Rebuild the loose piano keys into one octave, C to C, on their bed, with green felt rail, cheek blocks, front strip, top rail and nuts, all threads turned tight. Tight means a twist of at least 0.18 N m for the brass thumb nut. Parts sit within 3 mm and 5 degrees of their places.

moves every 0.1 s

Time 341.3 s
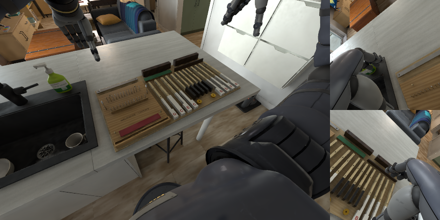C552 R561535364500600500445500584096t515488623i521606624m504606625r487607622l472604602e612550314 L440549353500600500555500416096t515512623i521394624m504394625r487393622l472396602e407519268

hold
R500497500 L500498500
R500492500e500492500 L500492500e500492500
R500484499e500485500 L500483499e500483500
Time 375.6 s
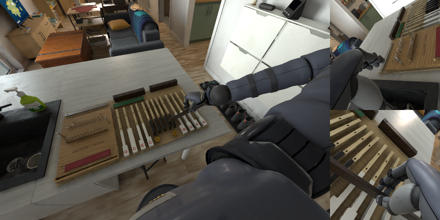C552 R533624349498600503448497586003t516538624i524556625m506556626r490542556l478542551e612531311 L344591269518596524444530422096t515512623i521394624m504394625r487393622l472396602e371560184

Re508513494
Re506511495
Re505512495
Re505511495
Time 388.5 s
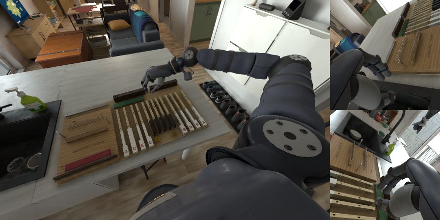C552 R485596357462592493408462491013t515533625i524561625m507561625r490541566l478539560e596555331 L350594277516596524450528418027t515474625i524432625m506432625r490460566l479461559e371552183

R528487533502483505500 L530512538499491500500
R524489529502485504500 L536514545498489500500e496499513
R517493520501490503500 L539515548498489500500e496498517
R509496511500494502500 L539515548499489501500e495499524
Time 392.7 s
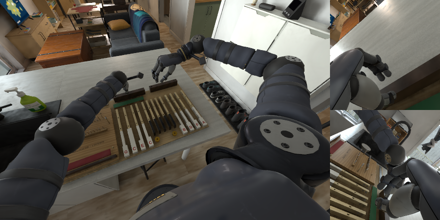C552 R495591368458590487414456473013t515533625i524561625m507561625r490541566l478539560e593557332 L442629390495599511538512408027t515474625i524432625m506432625r490460566l479461559e437569284

L497500499 B500500498
R503500500 L494500498500499500500 B500500493
R507500500500501500500 L492500497 B500500488
R511500500500502500500 L492499496500498500500 B500500484
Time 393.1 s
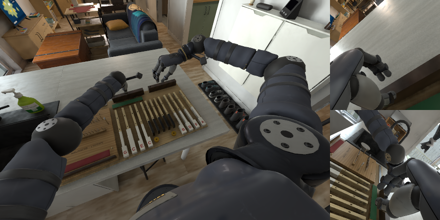C552 R496591368458590487414456473013t515533625i524561625m507561625r490541566l478539560e595557332 L440629389495599511538512408027t515474625i524432625m506432625r490460566l479461559e435569284

R511500500500502500500 L490499495 B500500482
R508499500 L486500493500498500500 B500500480
R505499500500501500500 L481500492500497500500 B500500480
L479500491500496500500 B500500481
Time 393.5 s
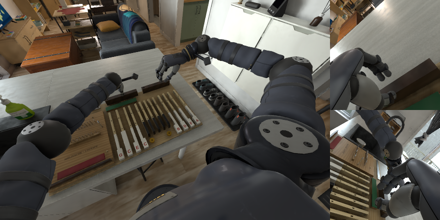C552 R500591368458590488414456475013t515533625i524561625m507561625r490541566l478539560e597556330 L434629387495599511542512410027t515474625i524432625m506432625r490460566l479461559e427569282

R498500499 L480500490500496500500 B500500484
R496500499 L482500490500497500500 B500500487
R494500499500499500500 L483499492500497500500 B500500491
R491500500500498500500 L486500493
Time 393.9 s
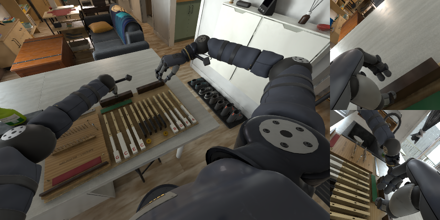C552 R498591368458590488414456475013t515533625i524561625m507561625r490541566l478539560e596557330 L426629383494599511546513412027t515474625i524432625m506432625r490460566l479461559e419569279

R490500500501498500500 L488500494500498500500
R491500499 L490500495
R494500499500499499500 L494500497500499500500
R497499499 L497500498
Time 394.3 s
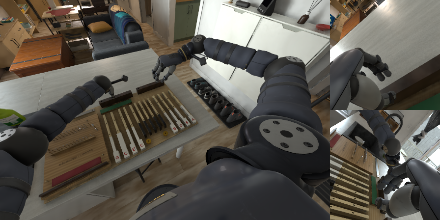C552 R495591368459590487414457473013t515533625i524561625m507561625r490541566l478539560e594557332 L422629381494599511548513413027t515474625i524432625m506432625r490460566l479461559e416569277

hold
R500500500
hold
hold
L502500501499500499500
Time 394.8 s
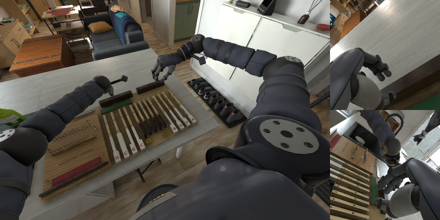C552 R495591368459590487414457473013t515533625i524561625m507561625r490541566l478539560e593557333 L422629381494599511548513413027t515474625i524432625m506432625r490460566l479461559e416569277

L504500502497500498500
L506500503496500498500
L507501503496501498500
L507503503496501498500
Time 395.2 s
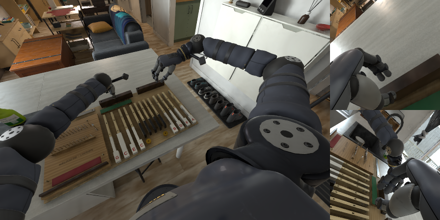C552 R495591368459590487414457473013t515533625i524561625m507561625r490541566l478539560e593557333 L424629382497600506548507413027t515474625i524432625m506432625r490460566l479461559e420569279

L505504502497500498500
L502505501
L500506500
L500507499
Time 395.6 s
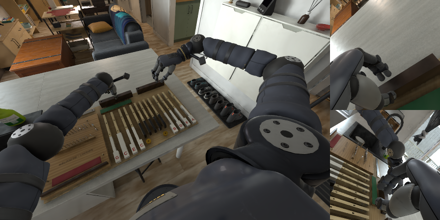C552 R495591368459590487414457473013t515533625i524561625m507561625r490541566l478539560e593557333 L425632382498600503548504412027t515474625i524432625m506432625r490460566l479461559e424570281

L500508499
L500507500
L500504500
hold
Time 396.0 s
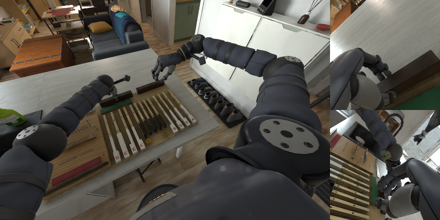C552 R495591368459590487414457473013t515533625i524561625m507561625r490541566l478539560e593557333 L425634382498600503548504412027t515474625i524432625m506432625r490460566l479461559e425571281

hold
L499500500
Lt500494500i500504500m500505500
hold
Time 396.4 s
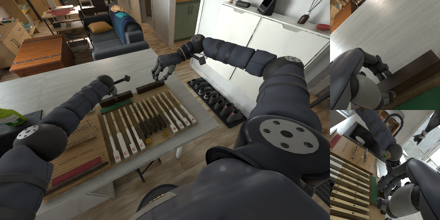C552 R495591368459590487414457473013t515533625i524561625m507561625r490541566l478539560e593557333 L425634382498600503548504412023t515472625i524434625m506434626r490460566l479461559e426571281

Lt500499500i500504500m500505500
L500500500t500495499i500501500m500502499
Lt501487496i499504498m500506497r500500498l500500499
Lt502478493i499508498m500509496r500500497l501500497
Lt503477492i499509497m500510496r500500497
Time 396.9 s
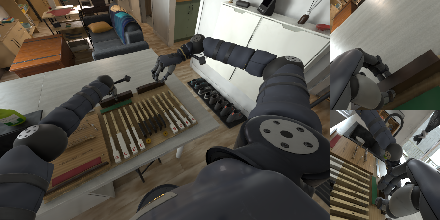C552 R495591368459590487414457473013t515533625i524561625m507561625r490541566l478539560e593557333 L425635382498600503548504412020t515470624i523435625m506435625r490460564l479461558e426571281

Lt502478493r500500497l501499497
Lm499511496r500500497
Lr500500497l500500498
Lr500500497l500500498
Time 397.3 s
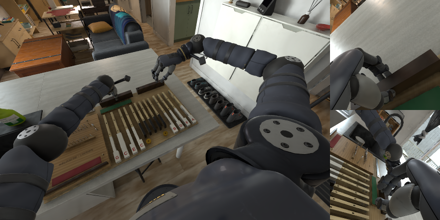C552 R495591368459590487414457473013t515533625i524561625m507561625r490541566l478539560e593557333 L425635382498600503548504412020t515470624i524435625m506435625r490460560l479460554e426571281

L500497500
L500493500r500499497l500499498
L499486499
L499478498500501500500
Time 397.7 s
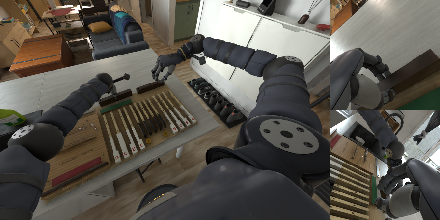C552 R495591368459590487414457473013t515533625i524561625m507561625r490541566l478539560e593557332 L425631382498600503548504412020t515470624i524435625m506435625r490459557l478459552e424570280

L497473493500503500500r500499499l500499499
L492471485500507500500
L485474472500513500500e447488476
L479479459499518499500r499499499e438489463
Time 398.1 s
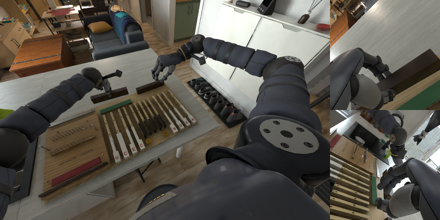C552 R495591368459590487414457473013t515533625i524561625m507561625r490541566l478539560e593557332 L421619374498600504536504407020t515470624i524435625m506435625r490458557l478458551e409565274

L475483449499522499500e437492452
L473485444500525499500e442495446
L472486442500526499500e449495441
L472487442499526499500e458495440
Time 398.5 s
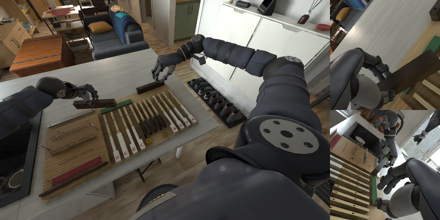C552 R495591368459590487414457473013t515533625i524561625m507561625r490541566l478539560e594557333 L410613351500600504501504400020t515470624i524435625m506435625r490458556l478458551e384562252

L472486443499527500500e467495443
L472487443500527500500e474497445
L472487443500527499500e479496444
L472487442499526499500
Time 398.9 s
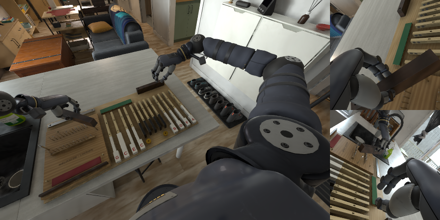C552 R495591368459590487414457473013t515533625i524561625m507561625r490541566l478539560e594557333 L398608327501600504463504407020t515470624i524435625m506435625r490458556l478458551e372560228

L471486443499526499500
L472487443499527499500
L472487443500527499500
L471487443500526499500
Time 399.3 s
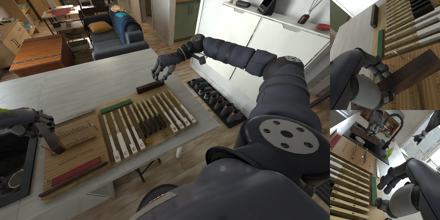C552 R495591368459590487414457473013t515533625i524561625m507561625r490541566l478539560e593557333 L386602303502600503431504428020t515470624i524435625m506435625r490458556l478458551e369560209

L473491447499524499500
L477496454499522499500e500494480
L483504465499517500500
L489514478499511500500
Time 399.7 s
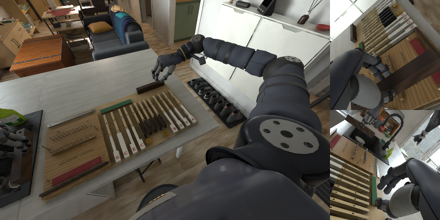C552 R495591368459590487414457473013t515533625i524561625m507561625r490541566l478539560e594557333 L377602285503600502414504450020t515470624i524435625m506435625r490458556l478458551e369559199

L494521488
L497522495500502500500
L499519499500501500500
L500513500
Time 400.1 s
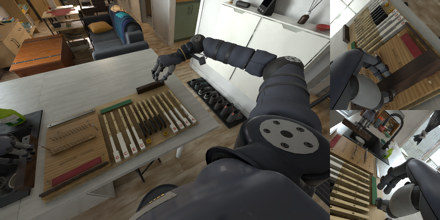C552 R495591368459590487414457473013t515533625i524561625m507561625r490541566l478539560e594557333 L376611283503600502412504452020t515470624i524435625m506435625r490458556l478458551e369561198

L500507500
L500503500
hold
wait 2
L501500500
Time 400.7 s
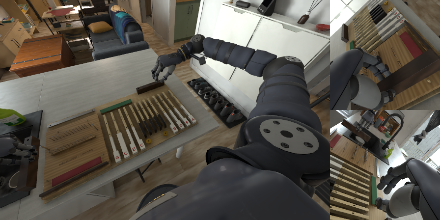C552 R495591368459590487414457473013t515533625i524561625m507561625r490541566l478539560e593557333 L376612283503600502412504452020t515470624i524435625m506435625r490458556l478458551e369562198

L501502500501500499500
L501503499
L500503499
hold
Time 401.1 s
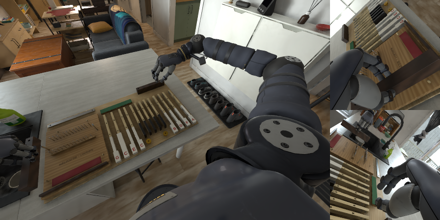C552 R495591368459590487414457473013t515533625i524561625m507561625r490541566l478539560e593557333 L376614283504600503412505452020t515470624i524435625m506435625r490458556l478458551e369563198

hold
hold
L501500500
L501502499500501500500
L501503499
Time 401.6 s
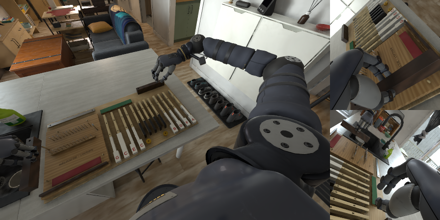C552 R495591368459590487414457473013t515533625i524561625m507561625r490541566l478539560e593557333 L376614283504600503412505453020t515470624i524435625m506435625r490458556l478458551e369563198

L500503499
L500502500499500499500
L500502500
L500502500499500499500
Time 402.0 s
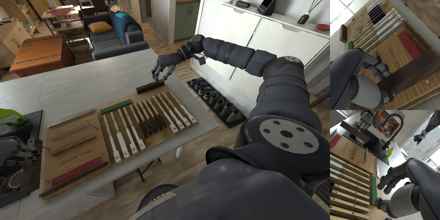C552 R495591368459590487414457473013t515533625i524561625m507561625r490541566l478539560e593557333 L376615283505600502412505453020t515470624i524435625m506435625r490458556l478458551e369564198

L500502500
L500502501499500500500
L500502501
hold
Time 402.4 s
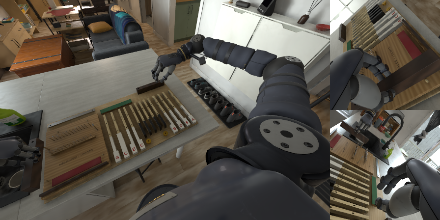C552 R495591368459590487414457473013t515533625i524561625m507561625r490541566l478539560e593557333 L376617283506600500412505453020t515470624i524435625m506435625r490458556l478458551e369564199

hold
L500500500
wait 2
L500501500
L500503500
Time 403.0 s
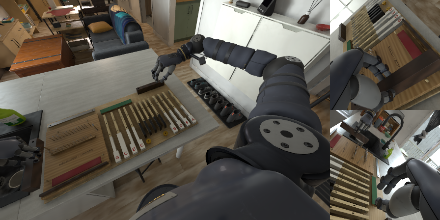C552 R495591368459590487414457473013t515533625i524561625m507561625r490541566l478539560e593557333 L376617283506600500412505453020t515470624i524435625m506435625r490458556l478458551e369564199

L500504500
L500505500
L500505500
L500505500
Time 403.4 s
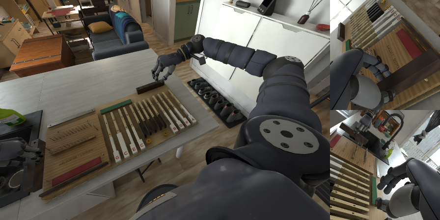C552 R495591368459590487414457473013t515533625i524561625m507561625r490541566l478539560e593557333 L376619283506600500412505453020t515470624i524435625m506435625r490458556l478458551e369565200

L500505500
L500505500
L500506500
L500506500
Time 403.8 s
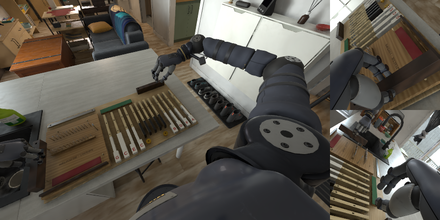C552 R495591368459590487414457473013t515533625i524561625m507561625r490541566l478539560e593557333 L376622283506600500412505453020t515470624i524435625m506435625r490458556l478458551e369566200

L500505500
L500505500
L500505500
L500505500
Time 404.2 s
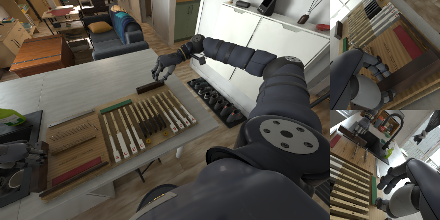C552 R495591368459590487414457473013t515533625i524561625m507561625r490541566l478539560e593557333 L376624283506600500412505453020t515470624i524435625m506435625r490458556l478458551e370567200

L500505500
L501505500502500500500
L501503500
hold
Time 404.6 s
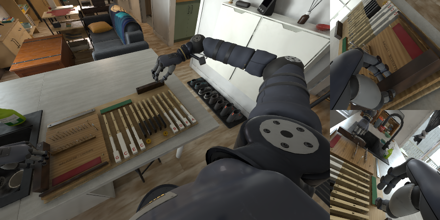C552 R495591368459590487414457473013t515533625i524561625m507561625r490541566l478539560e593557333 L376626283506600502412506453020t515470624i524435625m506435625r490458556l478458551e370568199

L500500500
hold
hold
L500500500500500501500
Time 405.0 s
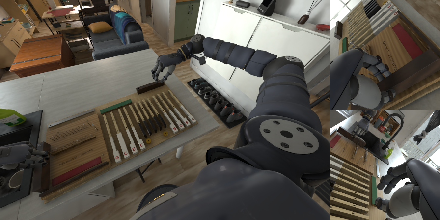C552 R495591368459590487414457473013t515533625i524561625m507561625r490541566l478539560e593557333 L376626283506600502412506453020t515470624i524435625m506435625r490458556l478458551e370568199

L500500500501500501500
L500501499
L500502499501500500500
L500502500
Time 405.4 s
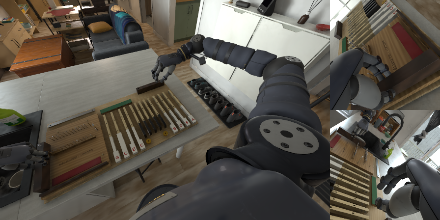C552 R495591368459590487414457473013t515533625i524561625m507561625r490541566l478539560e593557333 L376627283505600503412506453020t515470624i524435625m506435625r490458556l478458551e370568199

L500501501500499500500
L500500500500500500500
L499501500
L500501500
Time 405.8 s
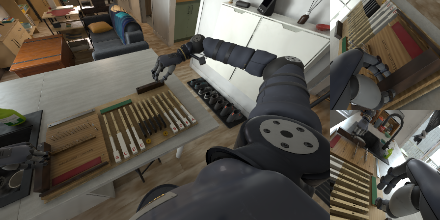C552 R495591368459590487414457473013t515533625i524561625m507561625r490541566l478539560e593557333 L376628283505600503412506453020t515470624i524435625m506435625r490458556l478458551e370568199

L501501499
L501501499
L500502500
hold
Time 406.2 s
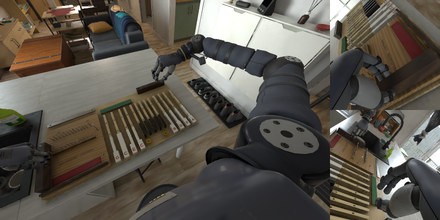C552 R495591368459590487414457473013t515533625i524561625m507561625r490541566l478539560e593557333 L376628283505600503412506453020t515470624i524435625m506435625r490458556l478458551e370568199

hold
hold
L500501500
L500503500e499496501
L500503500500500501500e499496501
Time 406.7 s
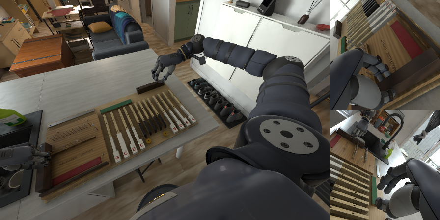C552 R495591368459590487414457473013t515533625i524561625m507561625r490541566l478539560e593557333 L376629283505600503412506453020t515470624i524435625m506435625r490458556l478458551e370568199

L500502500t501485495i499507498m500509496
Lt500495499i500503500m500503499
Lt500501500i500499500m500499500
Lt500502500i500498500m500498500
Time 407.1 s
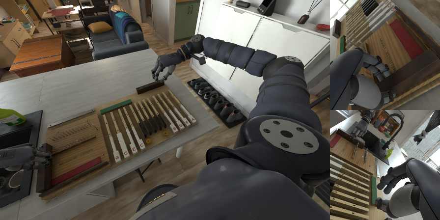C552 R495591368459590487414457473013t515533625i524561625m507561625r490541566l478539560e593557333 L376630283504600503412505453023t515472625i524434625m506434626r490458556l478458551e370568199

Lt500502500i500497500m500497500
Li500498500
hold
L500500500t500501500i500501500r500500503l501502502
Lr500501504l500501502
Lr500500505l500502505
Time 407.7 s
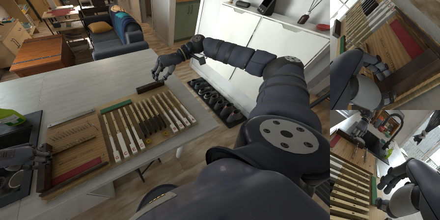C552 R495591368459590487414457473013t515533625i524561625m507561625r490541566l478539560e593557333 L376630283504600503412505453026t515474625i524433625m506432626r490458559l478459553e370568199

Lr500500504l500501504
L500499500r500500503
L500496500r500500502l501500502
L500491500r500500502
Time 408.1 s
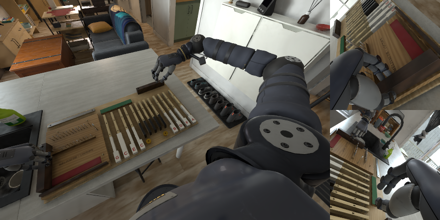C552 R495591368459590487414457473013t515533625i524561625m507561625r490541566l478539560e593557333 L376629283504600503412505453027t515474625i524433625m506432626r490458563l478461557e370568199

L502485503500499500500l500500502
L505481508500496500500t500503500i500497500m500498500r500501501l500500502
L510482518500490500500r500501501
L516486528500484500500
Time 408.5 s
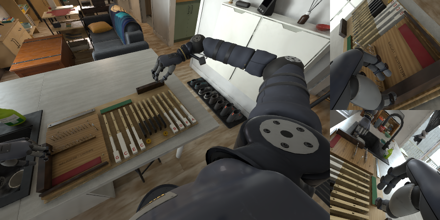C552 R495591368459590487414457473013t515533625i524561625m507561625r490541566l478539560e593557333 L378622287503600504415505447030t515476625i524431625m506430626r490459565l478461559e369566200

L524493540500479500500r500501501
L529499549500474500500
L531502554500471500500e500499529
L532503555500470500500
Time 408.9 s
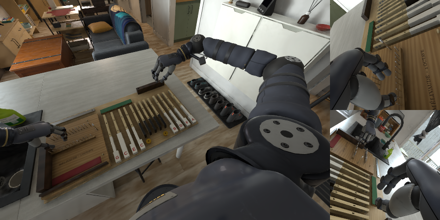C552 R495591368459590487414457473013t515533625i524561625m507561625r490541566l478539560e593557333 L389621306502600503440504420032t515477625i524430625m506430626r490460566l478461560e369566209

L532503556501470500500
L533504556501471500500
L533503555501471500500
L532503555500470500500
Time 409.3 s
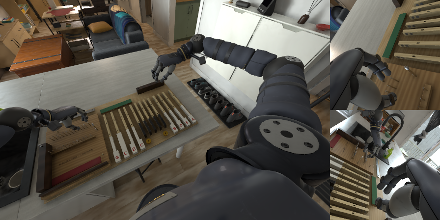C552 R495591368459590487414457473013t515533625i524561625m507561625r490541566l478539560e593557333 L403623330501600504478504402032t515477625i524430625m506430626r490460566l478461560e373566229

L532503556500469501500
L532504556500470501500
L531505554500471501500
L529507551500472501500e548506556
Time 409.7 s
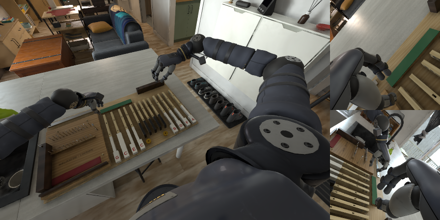C552 R495591368459590487414457473013t515533625i524561625m507561625r490541566l478539560e593557333 L417624353500600503521503402032t515477625i524430625m506430626r490460566l478461560e387570254

L525511542501476501500e547505547
L518515532501482501500
L510520519500489501500
L504521509500494501500
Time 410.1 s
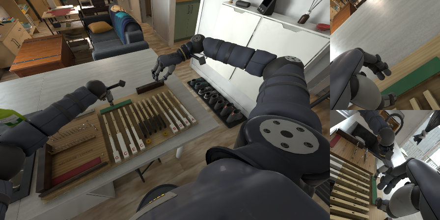C552 R495591368459590487414457473013t515533625i524561625m507561625r490541566l478539560e593557332 L425630367499600503546503411032t515477625i524430625m506430626r490460566l478461560e404573269

L500518502
L500512500
L500506499
hold
